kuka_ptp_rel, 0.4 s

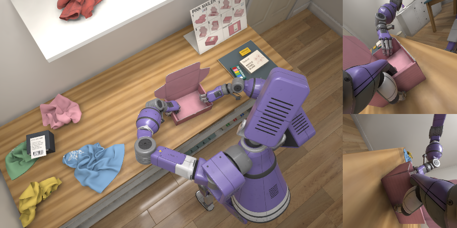R joints 48 56 -44 111 83 -35 -78, 479 -132 846, 57 17 -80, -7 98 16, 16, tips 15 32 124, 21 63 126, 4 63 126, -13 63 122. L joints 107 38 -106 83 -57 47 107, 505 88 839, 3 -1 -100, 13 99 -1, 27, tips 16 -29 123, 21 -71 125, 4 -71 125, -12 -73 121. Torso joints 431. Base. Camera 31 455 2212, 32 -24 -92, -57 -82 2

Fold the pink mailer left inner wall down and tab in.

R: GRIP(14.3)
R: SET_thumb({thumb_x 0.4, thumb_y -1.6, thumb_z 0.0})
R: SET_index({index_x 0.0, index_y -0.9, index_z -1.0})
L: PTP_REL {A1 -0.03, A2 0.14, A3 0.14, A4 -0.34, A5 0.11, A6 0.69, A7 -0.88}
L: GRIP(10.3)
L: SET_thumb({thumb_x -0.5, thumb_y -3.8, thumb_z -1.2})
L: SET_index({index_x -0.8, index_y 2.7, index_z -0.7})
L: SET_middle({middle_x -0.1, middle_y 1.1, middle_z -0.7})
L: SET_ring({ring_x 0.0, ring_y 2.6, ring_z 0.0})
